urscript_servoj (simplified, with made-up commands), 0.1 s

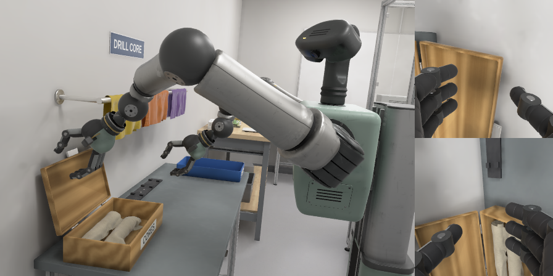R joints 120 55 -117 137 -65 -39 -16, 560 -225 206, 77 2 -64, -64 -3 -77, 50, tips 0 -35 145, 23 33 147, 0 33 147, -23 33 147. L joints 125 28 -119 99 -61 -17 -16, 717 159 280, 73 6 -68, 68 6 73, 61, tips 0 40 145, 23 -38 147, 0 -39 146, -23 -39 146. Torso joints 695. Base. Camera 161 1002 534, 21 -96 -17, -97 -23 7
right: servoj([2.0999, 0.9578, -2.0365, 2.3979, -1.1349, -0.6740, -0.2733])
right: rq_move(154)
right: set_thumb([0.000, -0.035, 0.145])
right: set_index([0.023, 0.033, 0.147])
right: set_middle([0.000, 0.033, 0.147])
right: set_ring([-0.023, 0.033, 0.147])
left: servoj([2.1824, 0.4827, -2.0760, 1.7345, -1.0607, -0.2969, -0.2712])
left: rq_move(131)
left: set_thumb([0.000, 0.040, 0.145])
left: set_index([0.023, -0.038, 0.147])
left: set_middle([0.000, -0.039, 0.146])
left: set_ring([-0.023, -0.039, 0.146])
set_torso([0.695])
set_base([0.000, 0.000, 0.0000])

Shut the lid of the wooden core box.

right: servoj([2.0988, 0.9576, -2.0365, 2.3969, -1.1336, -0.6745, -0.2748])
right: set_thumb([0.000, -0.035, 0.144])
right: set_middle([0.000, 0.034, 0.147])
left: servoj([2.1467, 0.4679, -2.0854, 1.6918, -1.0287, -0.3109, -0.2975])
set_base([0.000, 0.000, 0.0001])
